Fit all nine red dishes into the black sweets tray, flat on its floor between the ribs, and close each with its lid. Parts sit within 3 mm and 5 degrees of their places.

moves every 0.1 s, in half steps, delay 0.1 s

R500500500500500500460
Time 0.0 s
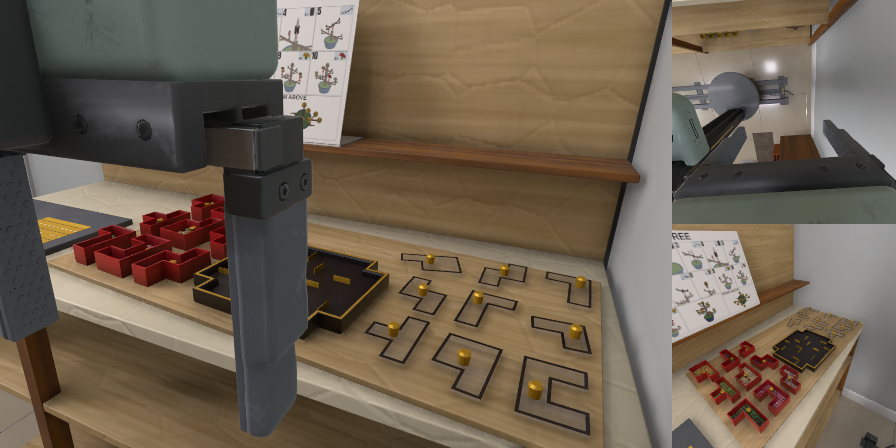C519 R481524285500600500591500460110e404430316

R496502508500500500460
R492504522500500500460
R484510550500500500460
R472518580500502500460
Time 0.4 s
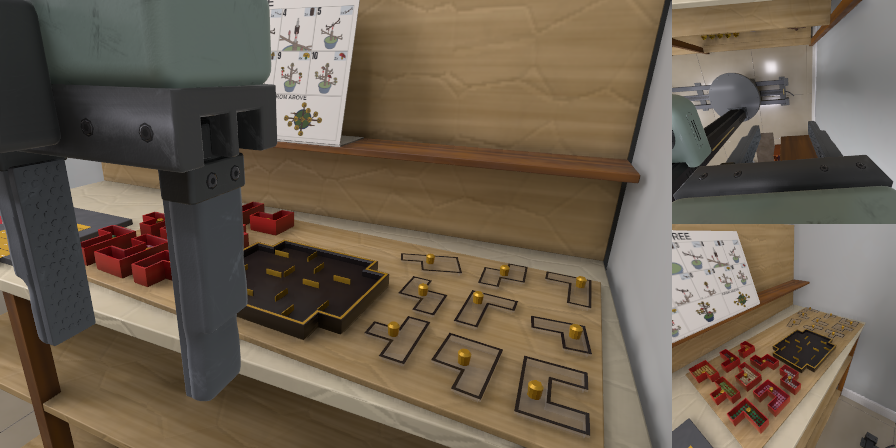C519 R480525288500600500591500459053e403429316

R463526603500502500486
R459532617500502500500
R457536624500502500500
R455536625
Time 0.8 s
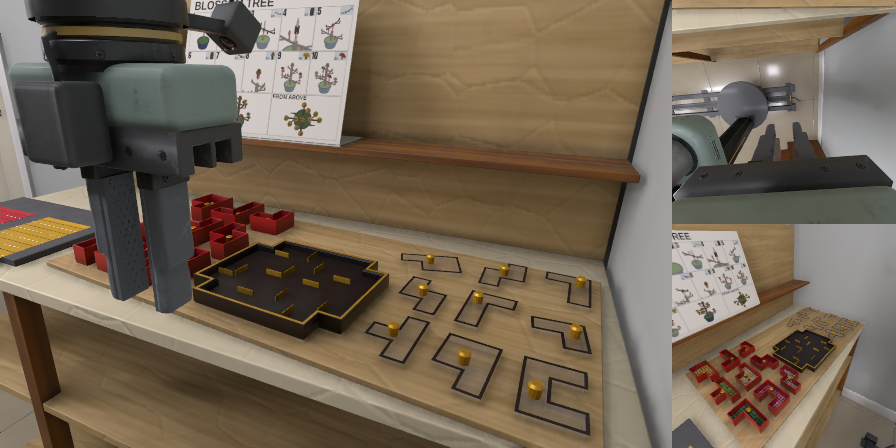C519 R471531312500600500591500458024e394428317

R455536625501502502500
R454538626
R454538626500502500500
R455538625502502499500
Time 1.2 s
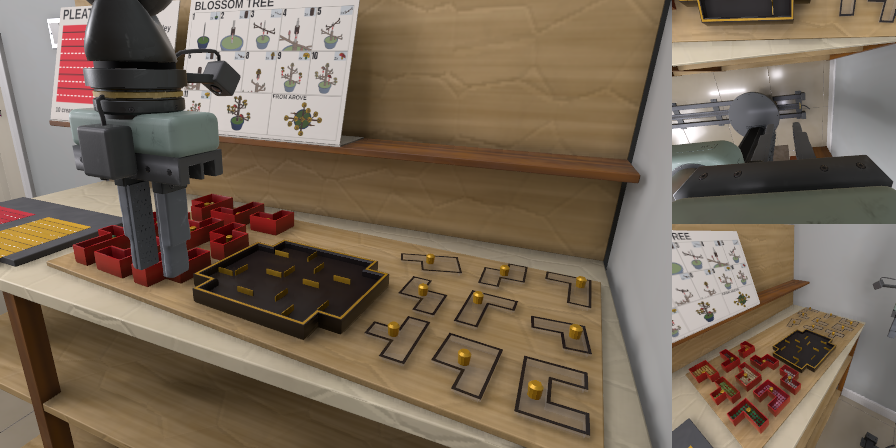C519 R461540339500600499590500457024e391427320

R456538626503502500500
R456538626501502502500
R456536626501502502500
R456536626
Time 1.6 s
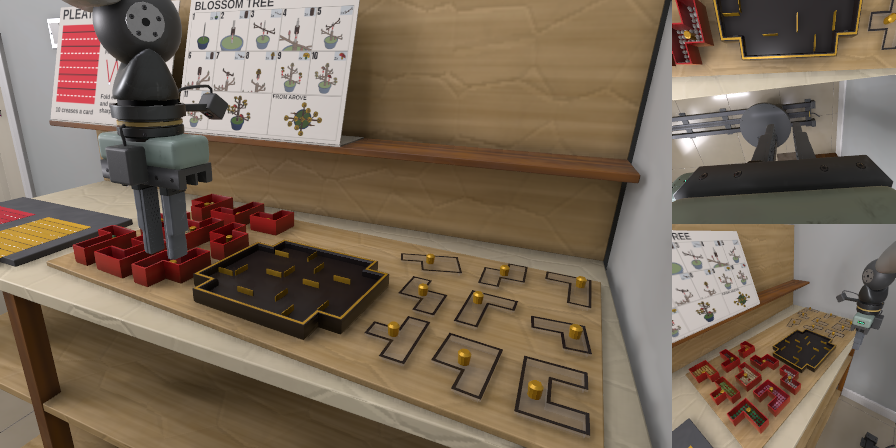C519 R451548367500600499590500455024e395428328

R456538626502502499500
R456538626
R456538626503502500500
R458536622501502502500
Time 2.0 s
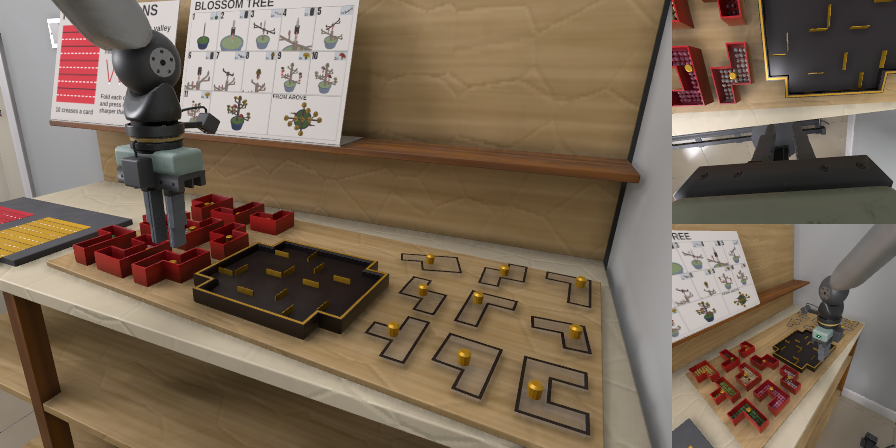C519 R441556395500600499589499454024e401433343

R463532606500502500500
R472528585
R482520556503502500500
R492512528
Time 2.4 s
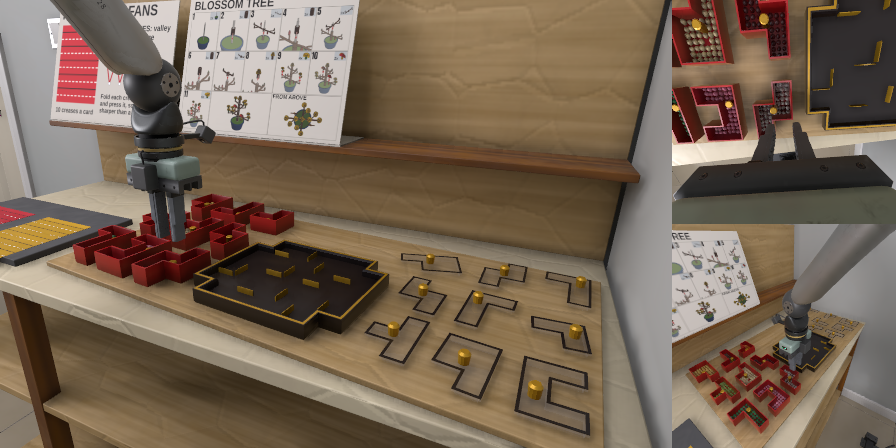C519 R434563416500600499588500453024e403440359

R498506507
R501502502
hold
hold
hold
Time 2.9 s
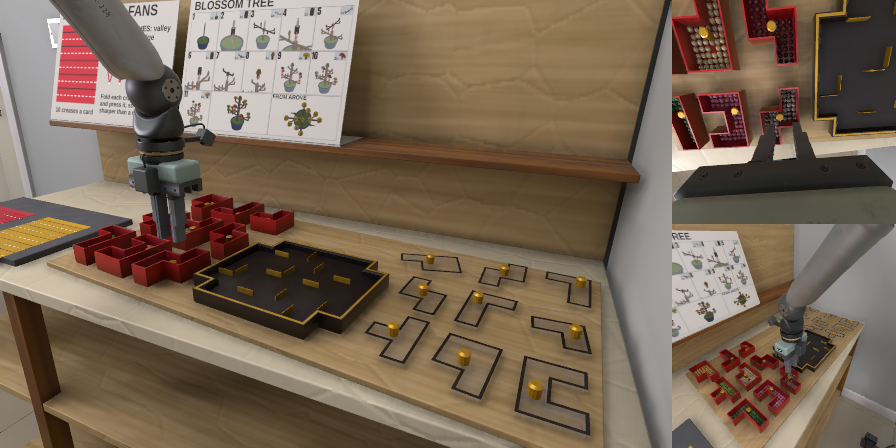C519 R433564418500600500588500452024e403441361

R495516504500502500500
R491532508500504500500
R494536508
R498532501
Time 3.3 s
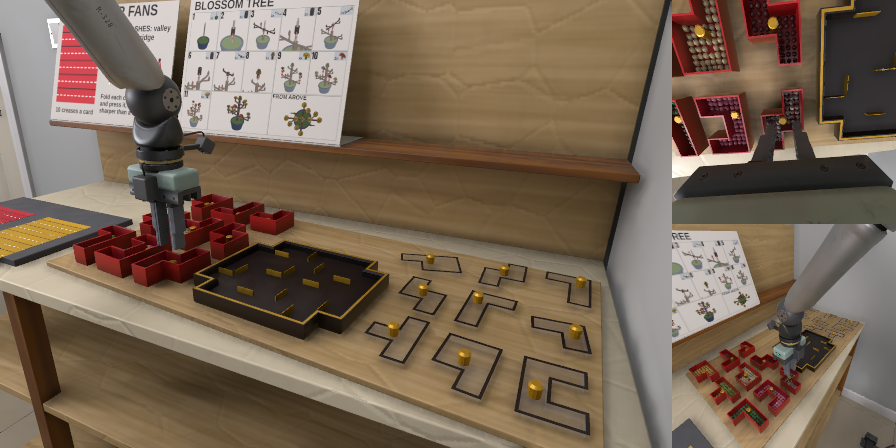C519 R432569419500600500587500451024e404443364

R500532500
R500534500
R500526500
R500516500
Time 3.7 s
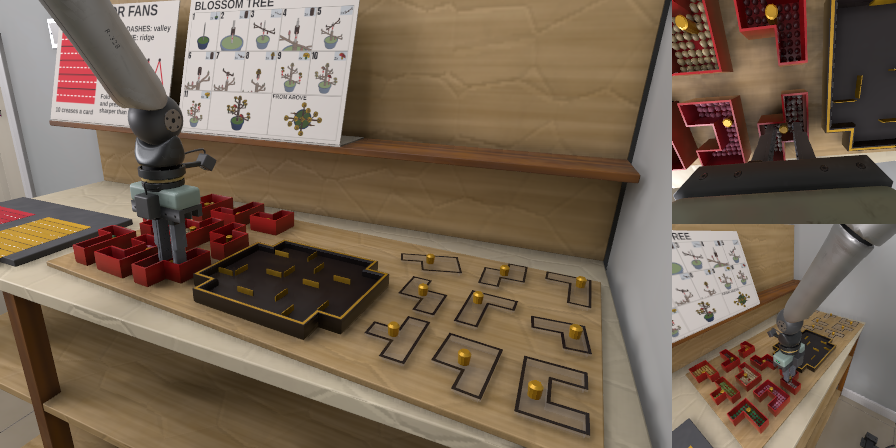C519 R432576419500600500587500451024e406446368

R500508500
R500504500500500500476
hold
hold
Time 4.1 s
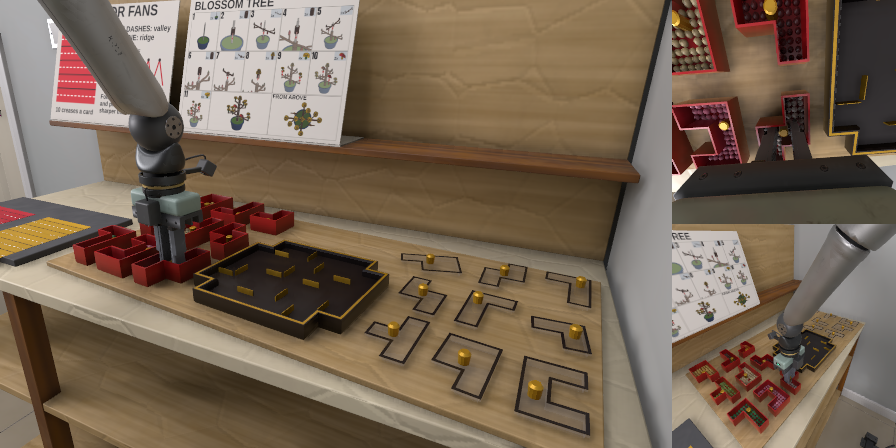C519 R432577419500600500587500451012e406447369

hold
R500498500
R502486499500498500500
R505472496500490500500
R515456490500468500500
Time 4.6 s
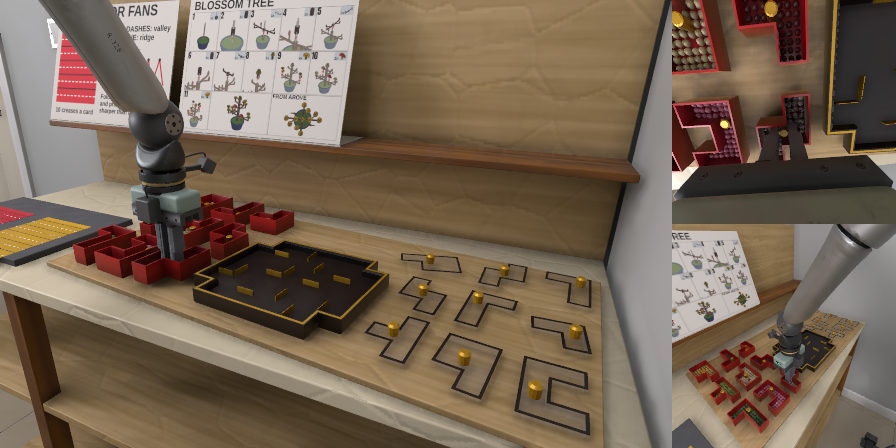C519 R432575419500600500588500452012e406447369

R529448484500444500500
R544458474500426500500
R551478468500416500500
R557492466500412500500
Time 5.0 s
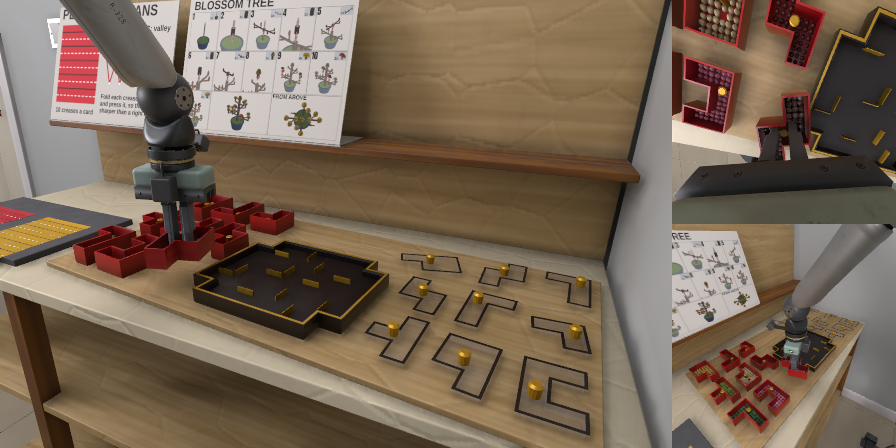C519 R440566414500600500600500496012e409442360

R557500466500412500500
R557506466499412498500
R556510467499412498500
R545512473500420500500
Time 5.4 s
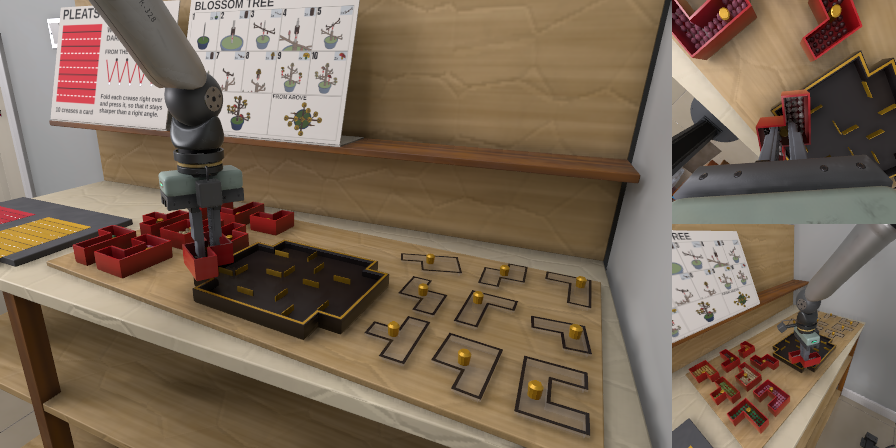C519 R452567407500600500580500559012e419443353

R535512479500434500500
R520510489500460500500
R509506495500482500500
hold
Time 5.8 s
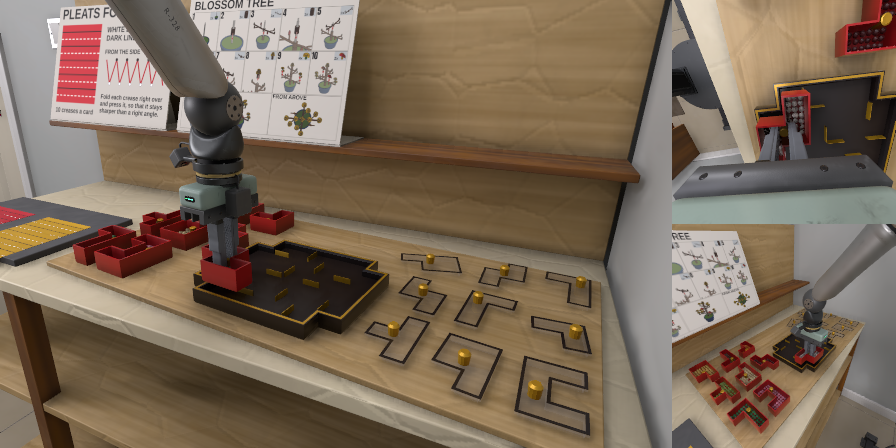C519 R459569403500600500550500587012e426445349

hold
hold
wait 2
R497512500
R497522500
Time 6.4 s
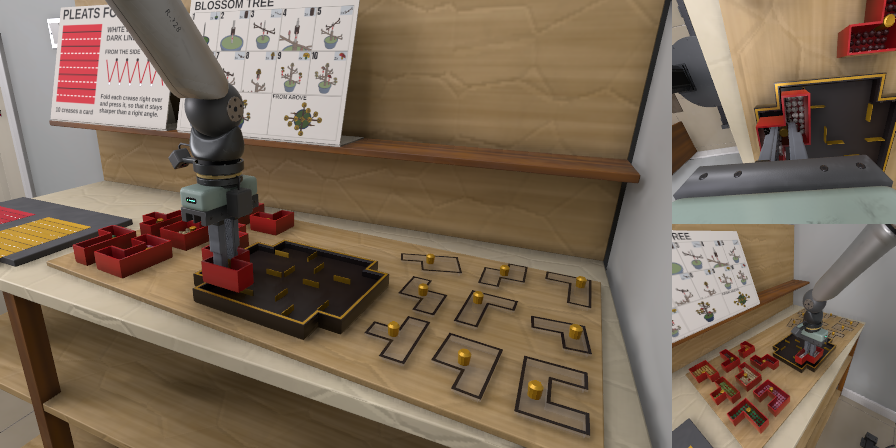C519 R459569403500600500549500587012e427446349

R498522501
R500516500
R500512500
R500508500
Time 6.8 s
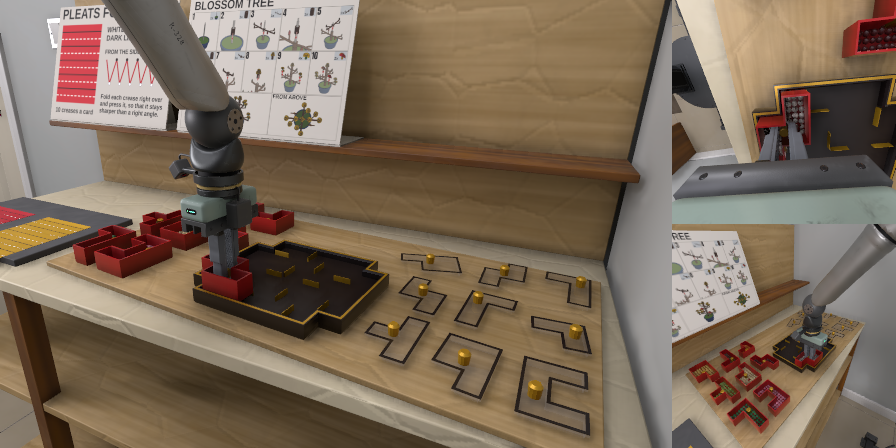C519 R458574403500600500549500587012e428448350

hold
hold
R500502500501498502515
R500502500501498502512
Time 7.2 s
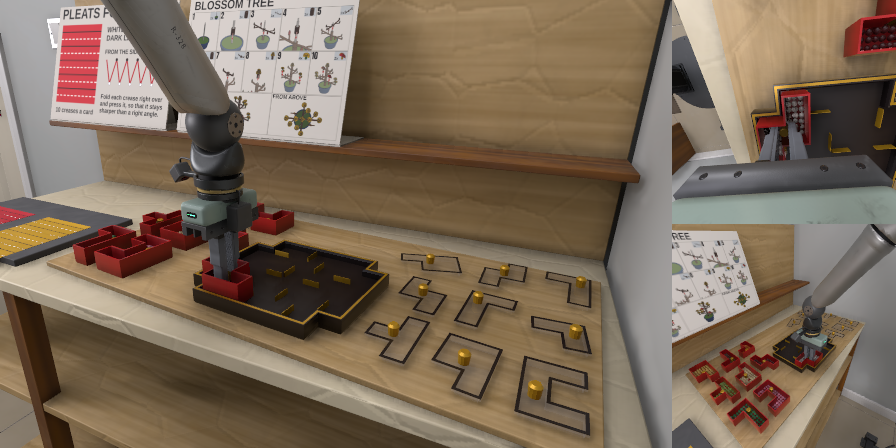C519 R458574403500600500549500587018e429448351

R500502500
hold
R500492500
R500480500
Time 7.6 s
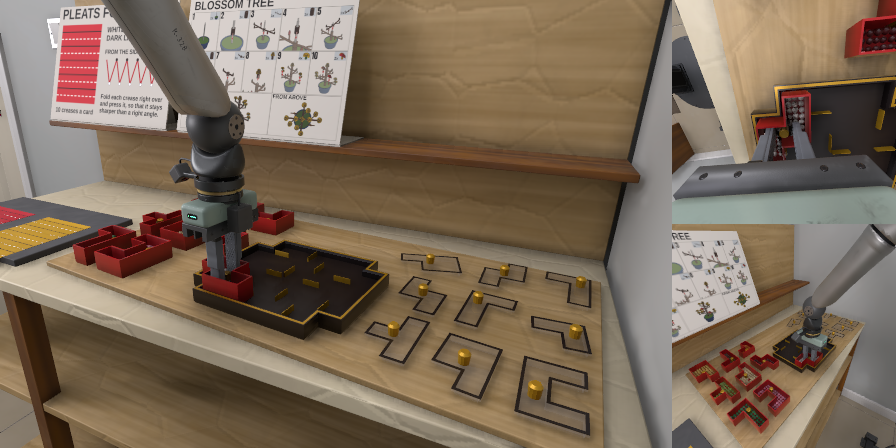C519 R458575403499600500548500588024e429448351

R498468501
R497458503
R483462511
R459480526
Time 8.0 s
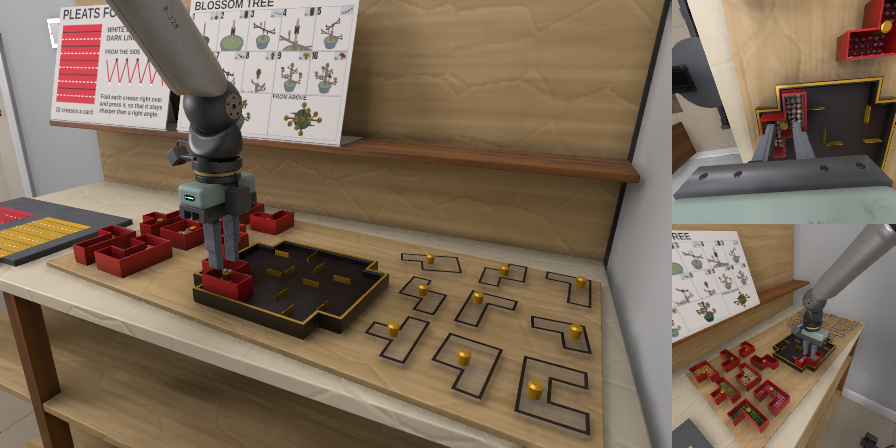C519 R458567404500600500548500588024e426445348

R432494546
R409498559
R395500568500502500500
R389502573
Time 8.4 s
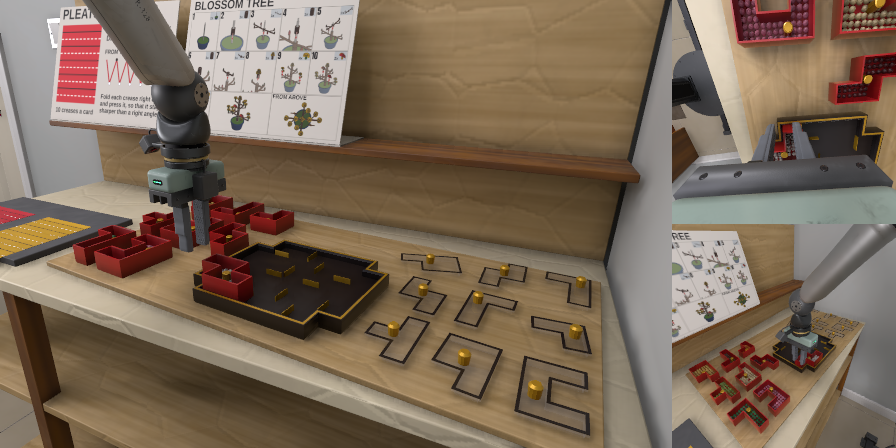C519 R441565414500600500548500587024e420443352

R389502573
R389504573
R390506575
R392510570
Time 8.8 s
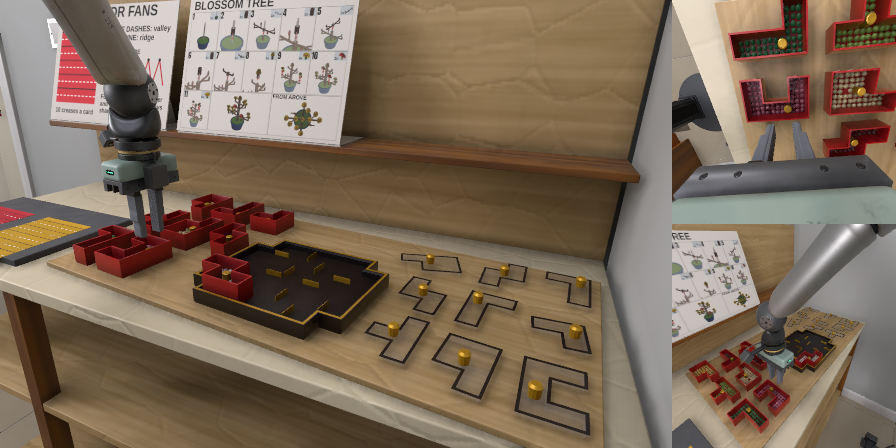C519 R417566430500600500549500587024e411445363

R404512563500500500500
R423510551
R448508535
R474506516
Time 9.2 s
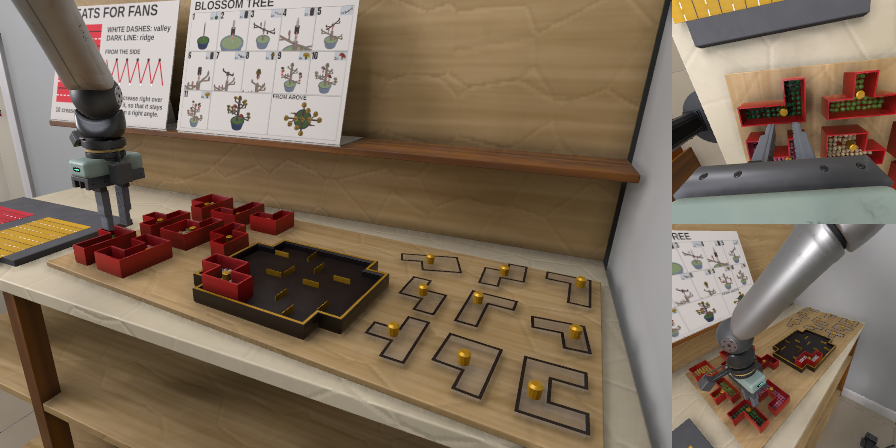C519 R398568443500600500549500587024e403450374

hold
hold
R500500500
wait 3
R500514500
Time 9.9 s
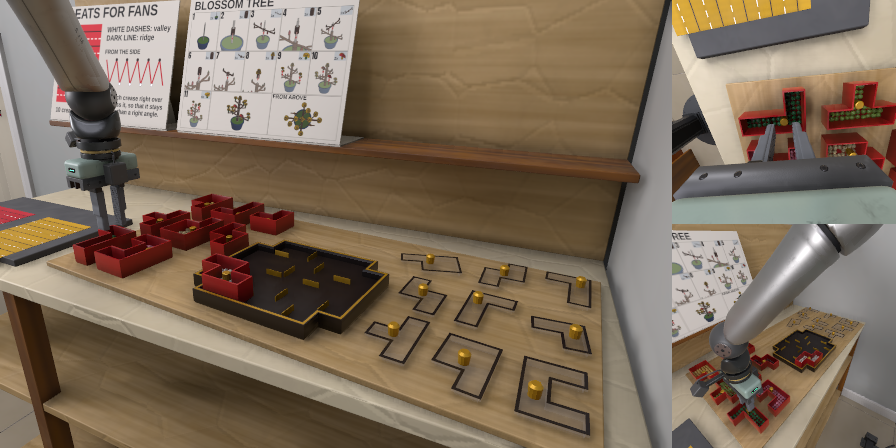C519 R396569444500600500549500587024e402451376

R501526502
R501532502
R500530500
R500524500
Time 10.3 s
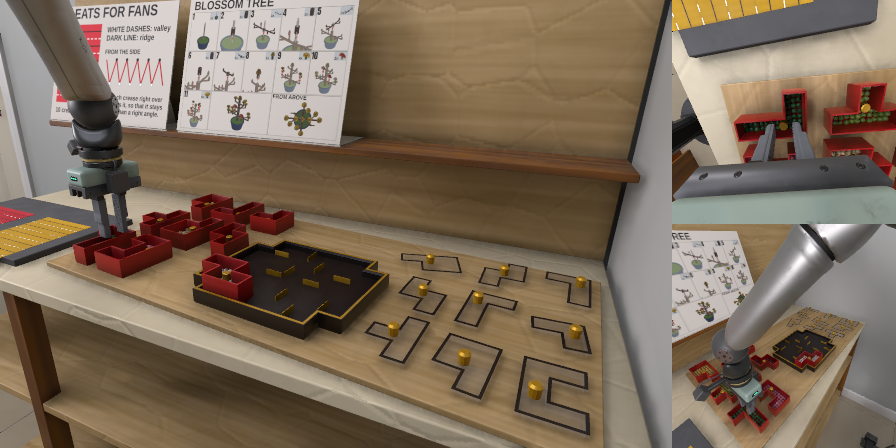C519 R396573444500600500549500587024e402453378

R500516500
R500508500
R500504500500502500476
hold
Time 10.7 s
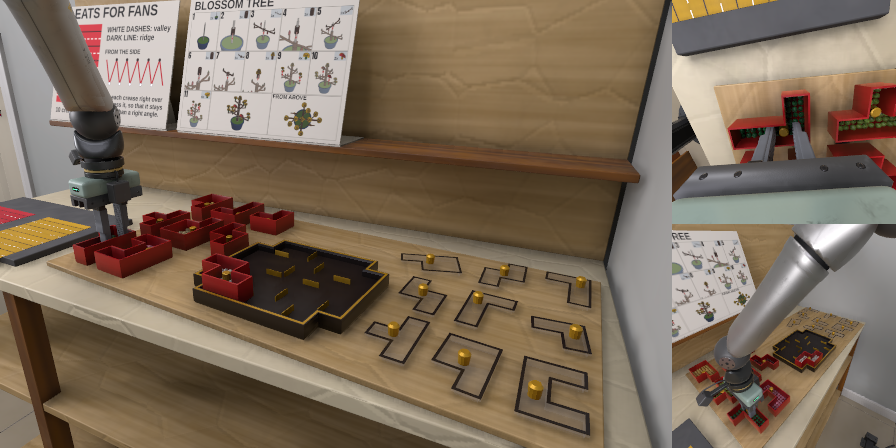C519 R396577444500600500549500587024e403455380

hold
hold
R500498500
R500486500
R502470499
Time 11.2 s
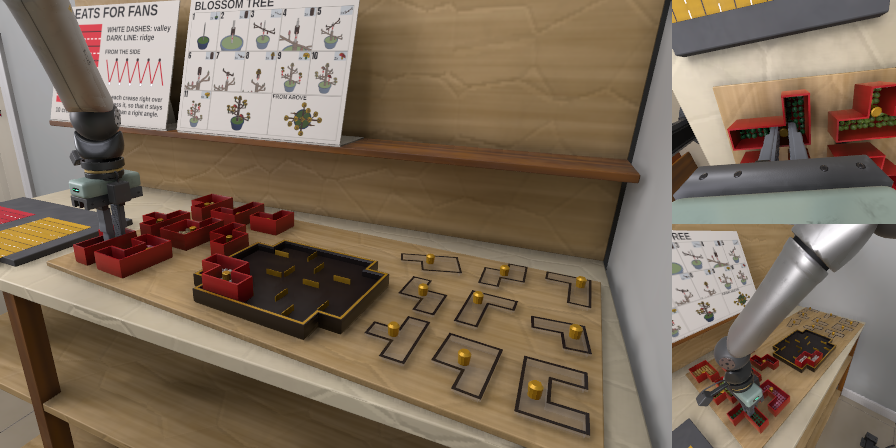C519 R396577444500600500550500587012e403455380

R510448497500514500500
R523432494500530500500
R547436488500554500500
R569452480500576500500
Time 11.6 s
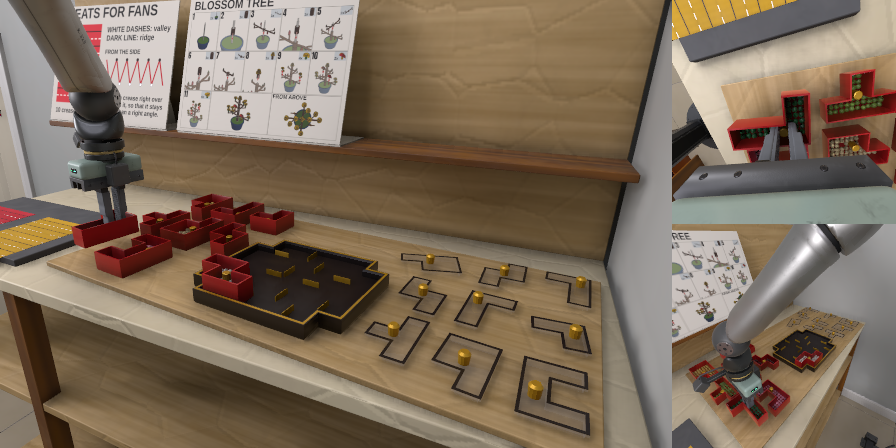C519 R398567444500600500559500581012e402450375

R585474474500586500500
R594490472500588500500
R596500473498588501500
R596500473498588501500
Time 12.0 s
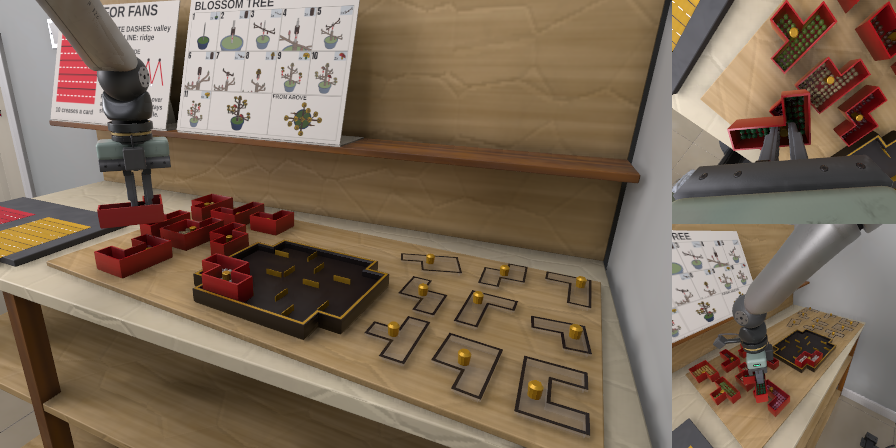C519 R416560438500600501595500531012e403445368

R596500473499588498500
R596500473499590498500
R596502473500590500500
R598504471502588499500
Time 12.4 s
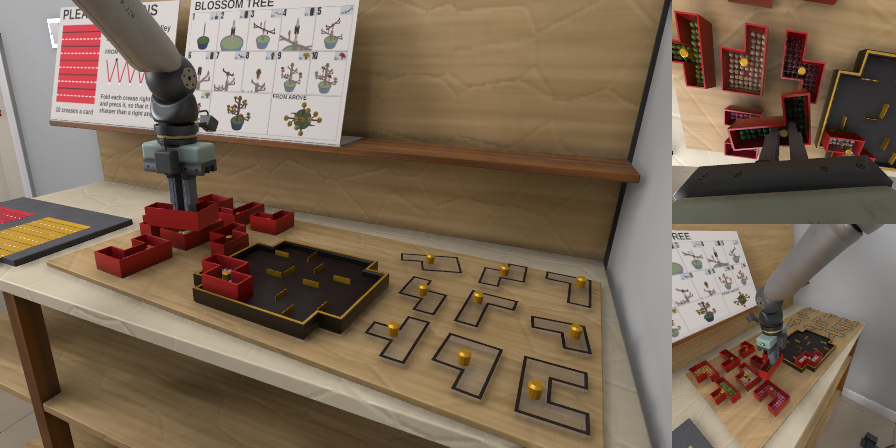C519 R437560432500600500593500464012e406446368

R597508470502588499500
R596514473500590500500
R596518473500588500500
R595520471500588500500
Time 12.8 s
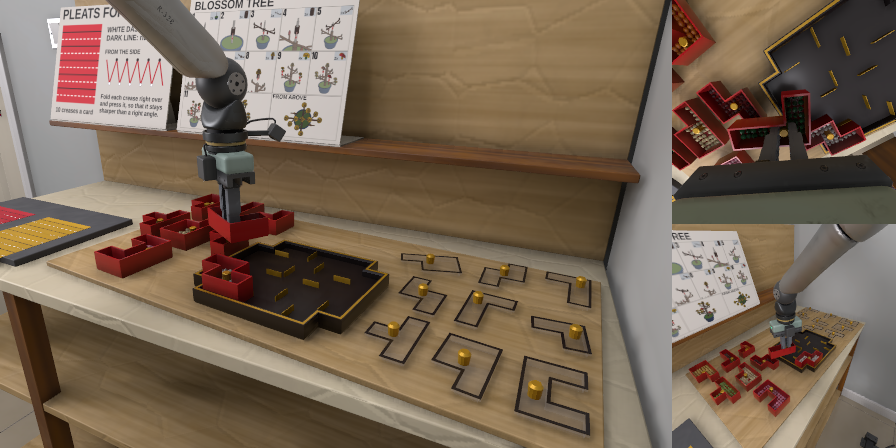C519 R459562426500600500549500413012e412450370

R594520472500590500500
R591522475499588498500
R575520477499578498500
R556514483502566499500
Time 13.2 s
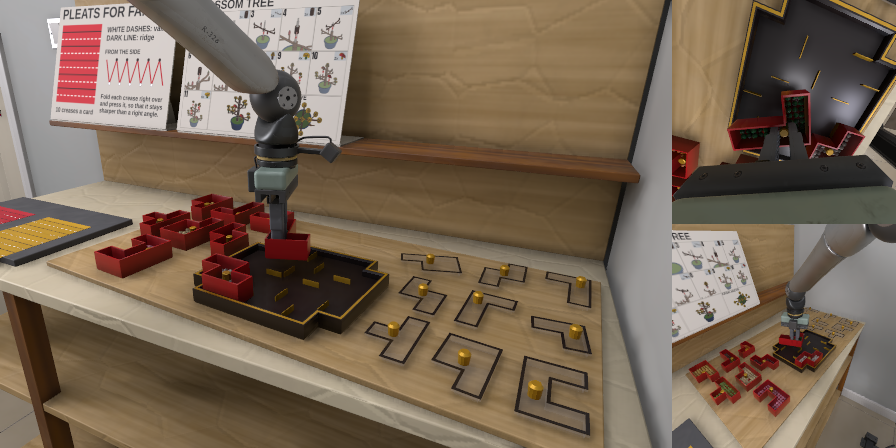C519 R479567420500600499483499401012e419458375

R534508491502542499500
R515506496500518500500
hold
hold
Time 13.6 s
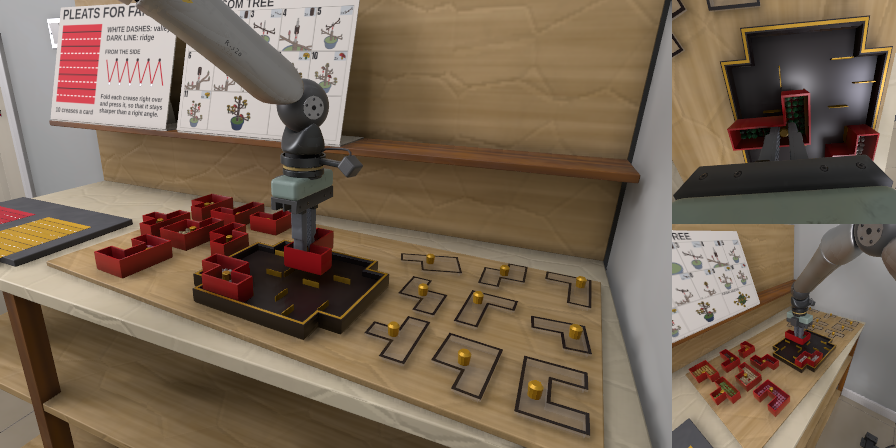C519 R488569418500600500451500413012e423463377

hold
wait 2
R498510501
R498518501502502499500
R500520500
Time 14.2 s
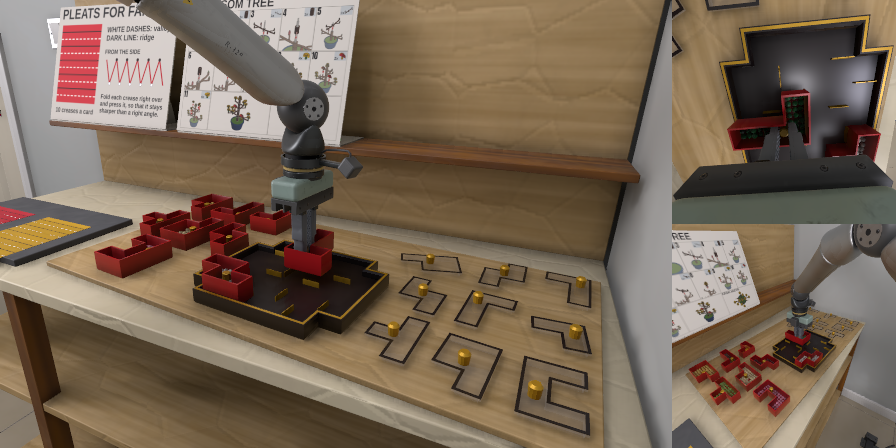C519 R487570418500600500452500413012e423463377

R500516500
R500512500
R500508500
R500504500
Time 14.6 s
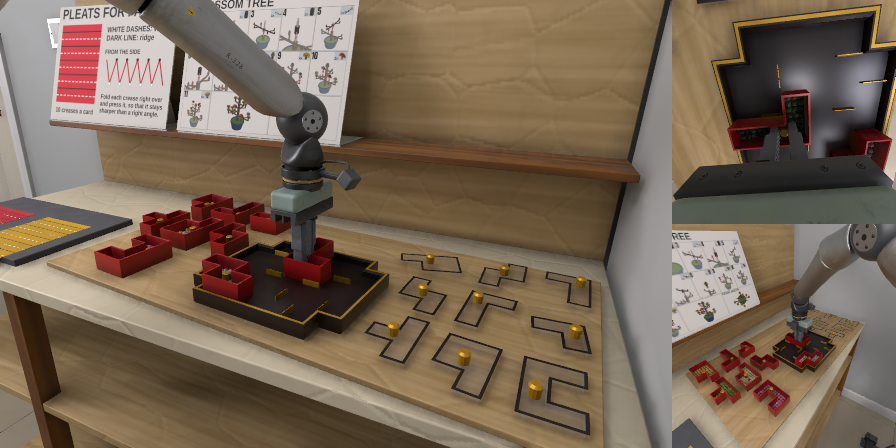C519 R487574418500600501451501413012e424464378

hold
hold
R500502500500500500515
R500502500500500500512
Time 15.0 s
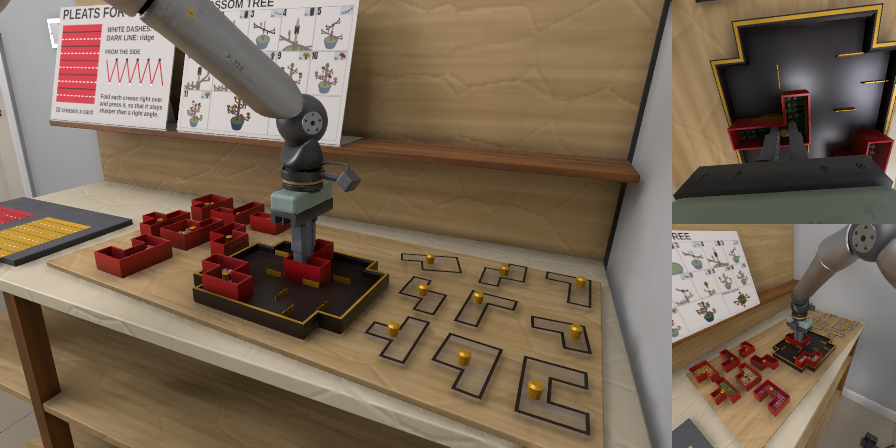C519 R487575418500600500451500413012e424465378

hold
hold
R500492500
R500480500
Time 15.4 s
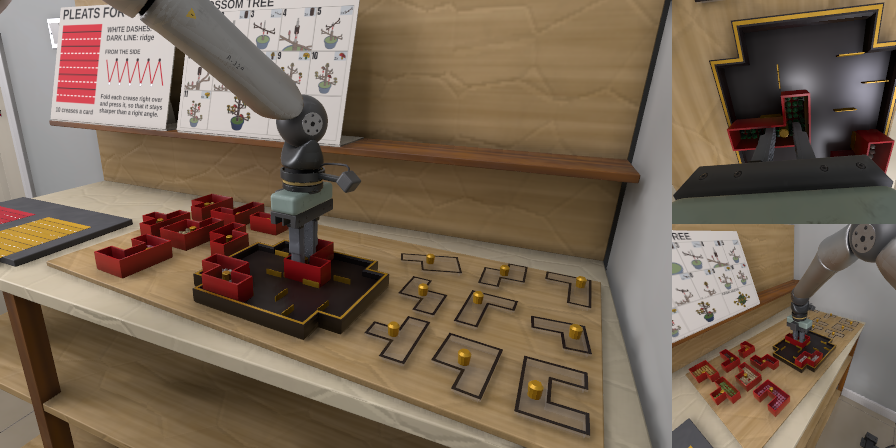C519 R487575418500600500451500413024e424465378

R498468501500498500500
R495458504500496500500
R483462514500484500500
R462480529500464500500
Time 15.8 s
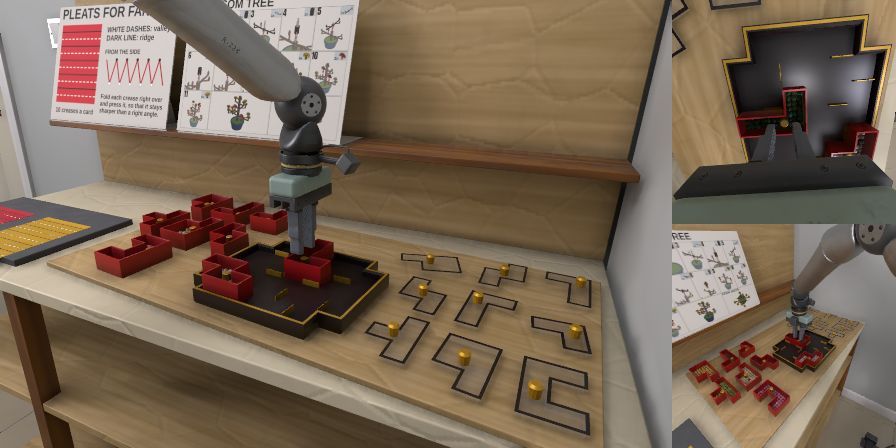C519 R486567418500600501453501412024e422462377

R437494546500446500500
R415498560500436500500
R401500571498430501500
R394500576499428498500
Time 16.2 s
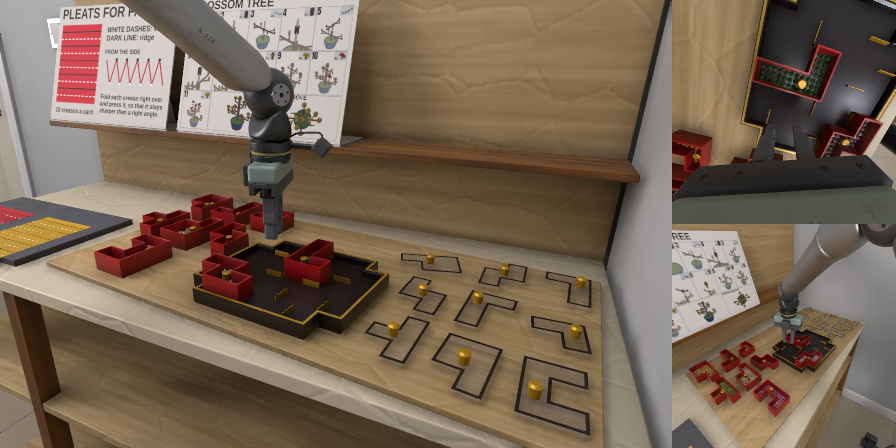C519 R471566430500600501494501400024e416458377

R394502576500428500500
R394504576500428500500
R396508575500428500500
R396510575500428500500
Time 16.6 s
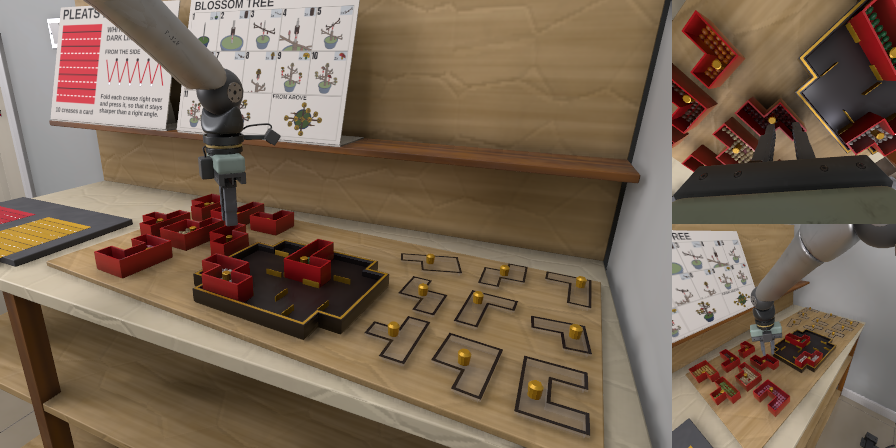C519 R448566446501600500548500412024e408458381

R410510566500432500500
R427512552500440500500
R451510535500458500500
R476504517500478500500
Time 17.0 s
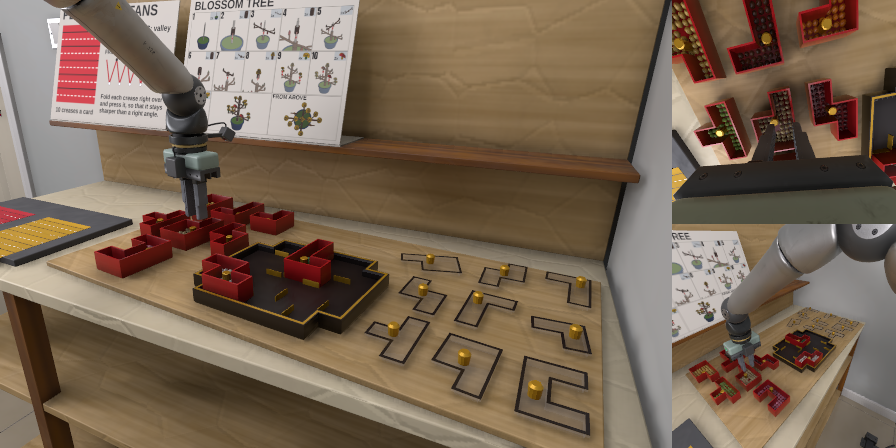C519 R429569460500600500583500444024e403462387

R491502505
R498502501501498502500
hold
hold
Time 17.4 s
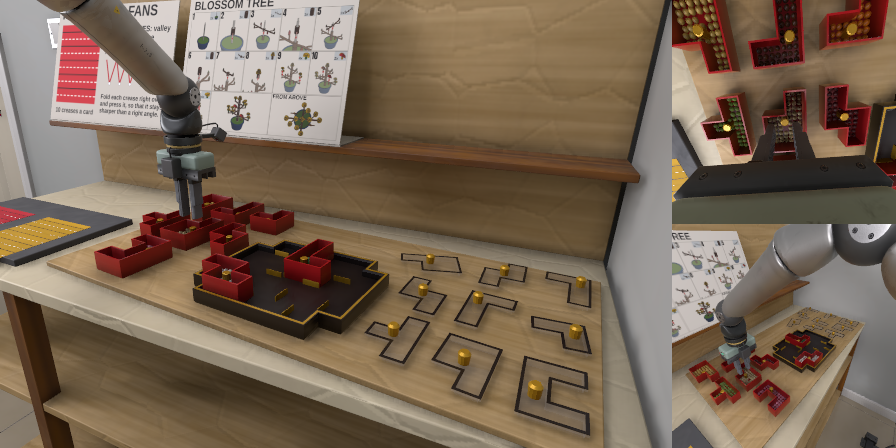C519 R427569461500600500587500450024e403463388

hold
hold
R502512499
R502524499500502500500
R502532499
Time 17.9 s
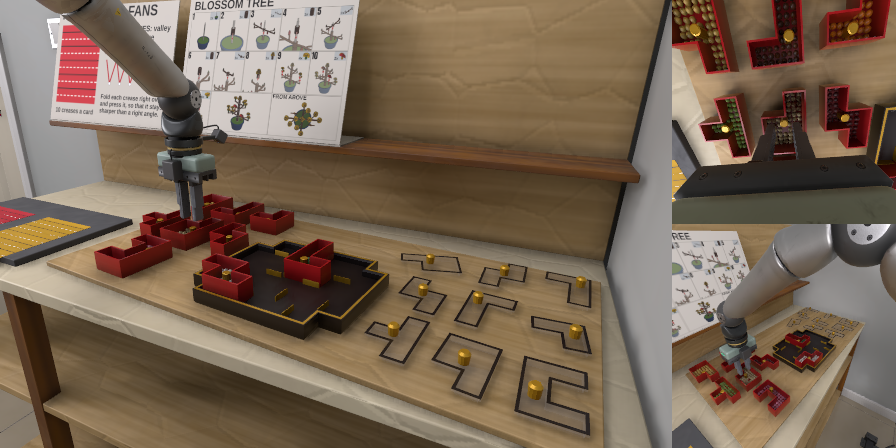C519 R428571461500600500587500450024e403463388

R500530500
R500524500
R500516500
R500508500
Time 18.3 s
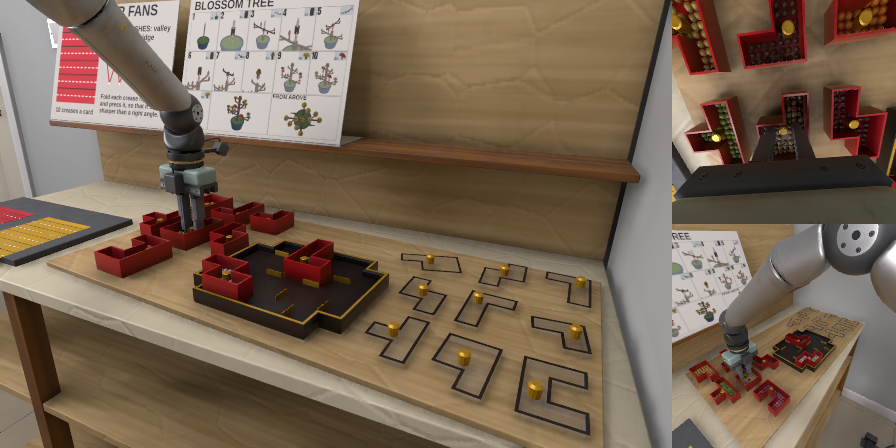C519 R428577461500600500586500449024e404466390

R500504500500500500476
hold
hold
hold
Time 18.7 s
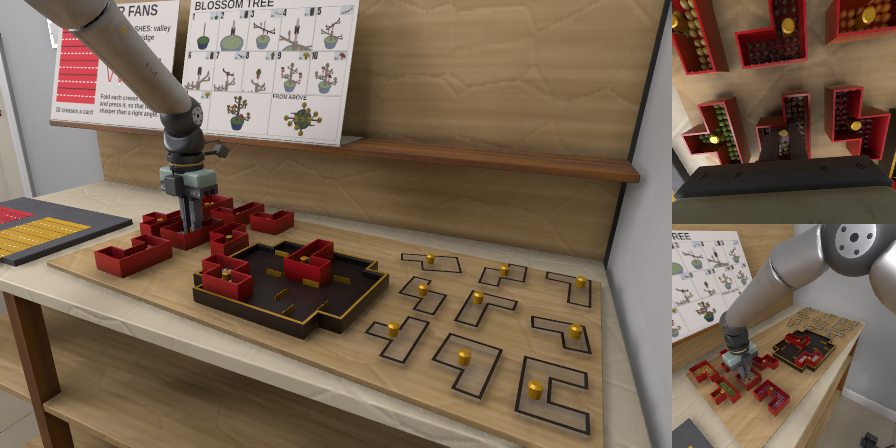C519 R428577461500600500586500449012e404467390

R500498500
R500488500
R502472499500502500500
R512446493500508500500
R527426486500518500500
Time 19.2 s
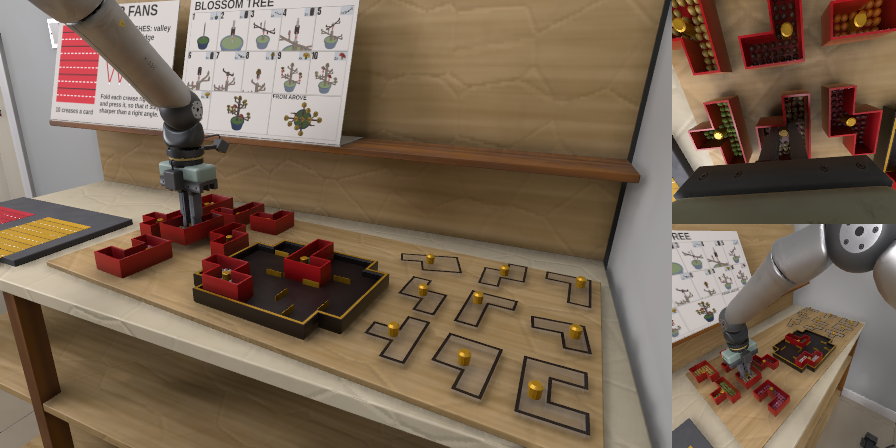C519 R428573461500600500586500448012e404466389

R554424471500534500500
R578436457498548501500
R598458446498556501500
R605480442500556500500
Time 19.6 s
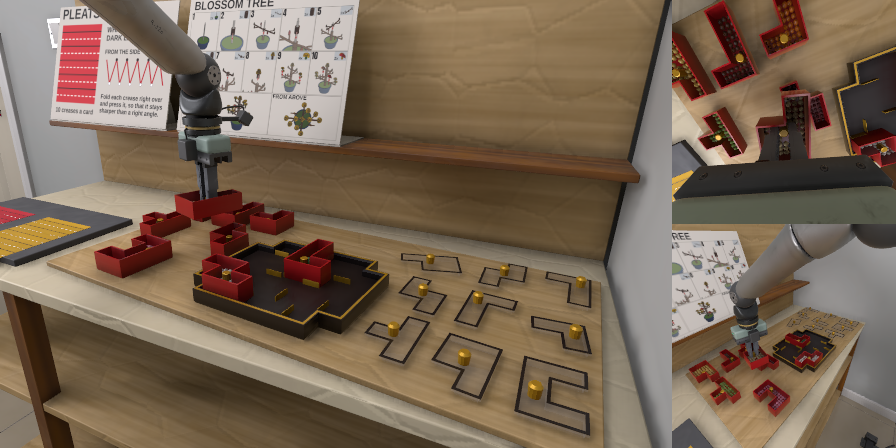C519 R442558453500600500567500426012e405458382

R608496440499556498500
R610498438499556498500
R610502438500556500500
R610504438500556500500
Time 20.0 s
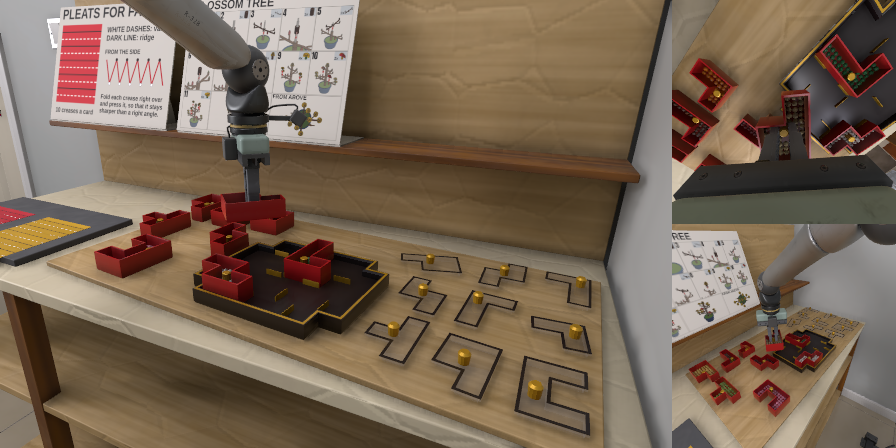C519 R466557440500600500530500405012e413457378

R610510438500556500500
R610514441500556500500
R607518441500556500500
R601520443500556497500
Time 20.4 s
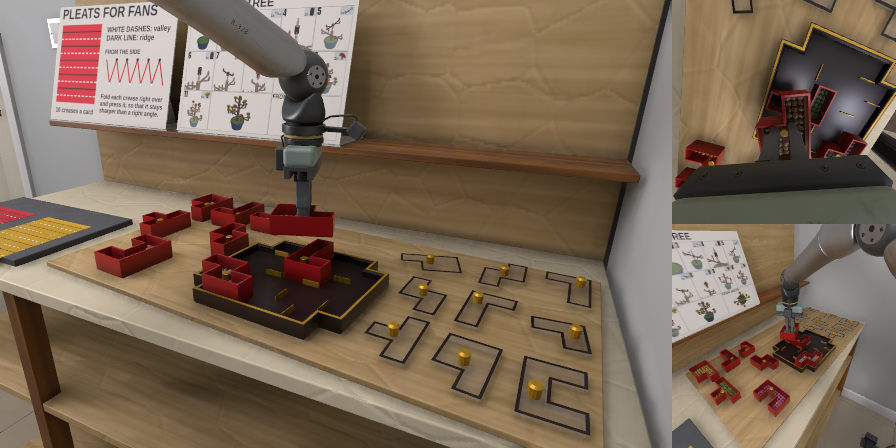C519 R490560426499600500487500401012e423462376

R584518451500550497500
R565516465500542500500
R536510481500526500500
R516506492500510500500
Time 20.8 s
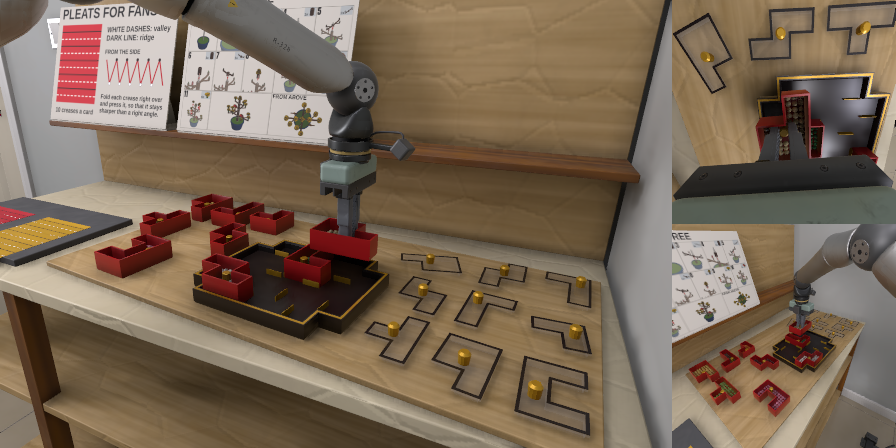C519 R507563417500600500453500412012e433470375

hold
R500502500500500500500
hold
hold
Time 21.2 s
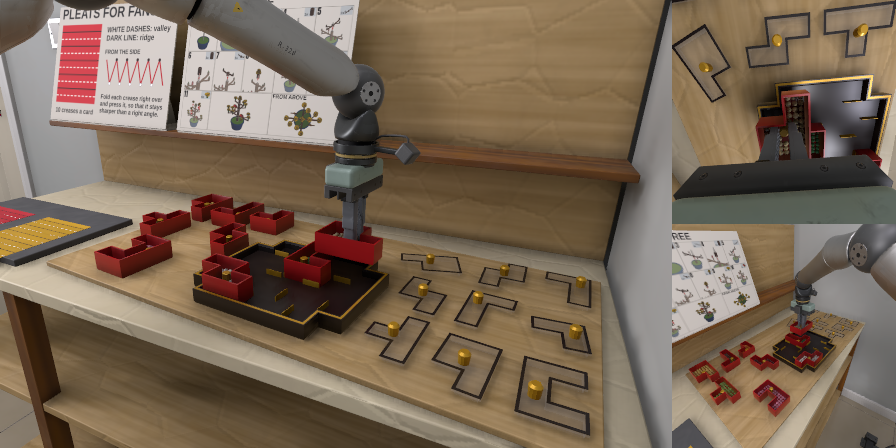C519 R507564416500600500451500413012e435471375

hold
R500514500
R500528503
R500536503
R500532500502502499500
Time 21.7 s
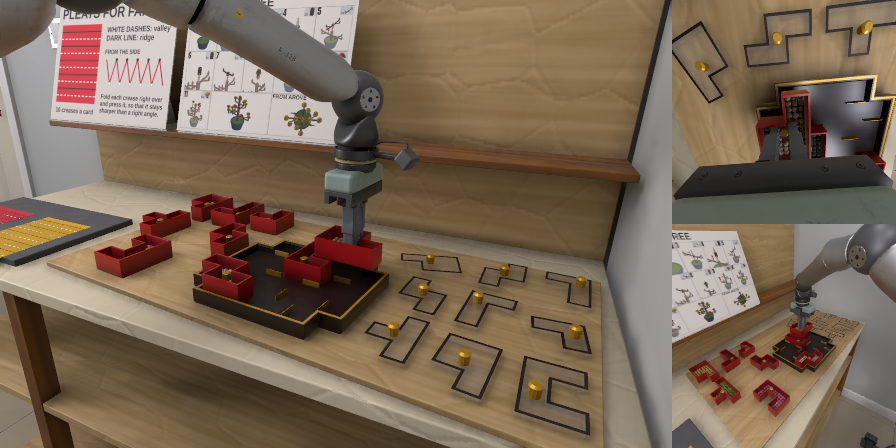C519 R507567417500600500451500413012e435473376

R502526499
R500522500500500500500
R500516500
R500508500
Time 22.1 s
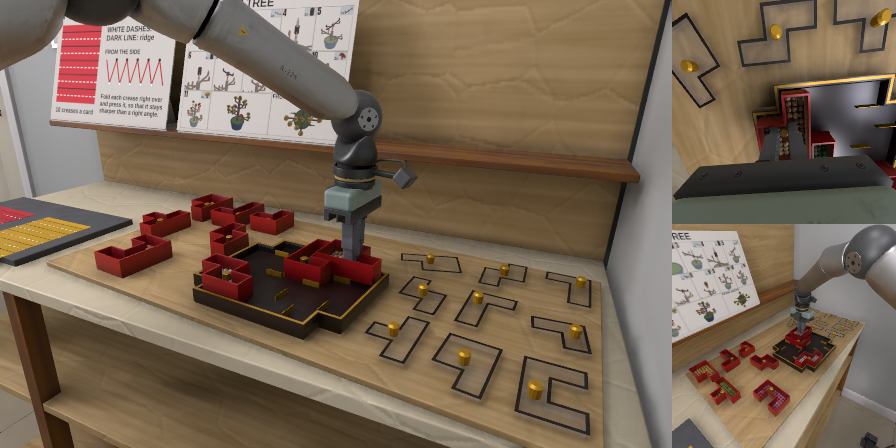C519 R507573417500600500451500413012e436475377

R500502500
R500502500
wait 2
R500502500500500500515
R500502500500500500512
